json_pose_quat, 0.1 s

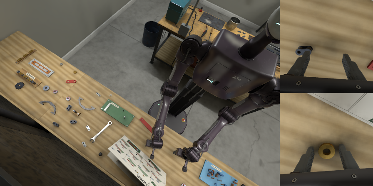R 510 -75 813, -1 0 -100, 38 -93 -1, 50. L 467 120 899, -1 0 -100, 13 -99 0, 66. Base. Camera 701 -215 1967, -41 -14 -90, -54 83 11
{"right": {"position": [0.510, -0.075, 0.813], "rotation": [0.003, -0.981, -0.193, 0.002], "gripper": 0.050}, "left": {"position": [0.467, 0.120, 0.899], "rotation": [0.001, 0.998, 0.066, -0.003], "gripper": 0.066}, "base": [0.000, 0.000, 0.000]}

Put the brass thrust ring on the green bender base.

{"right": {"position": [0.509, -0.076, 0.813], "rotation": [0.002, -0.981, -0.193, 0.002], "gripper": 0.027}}
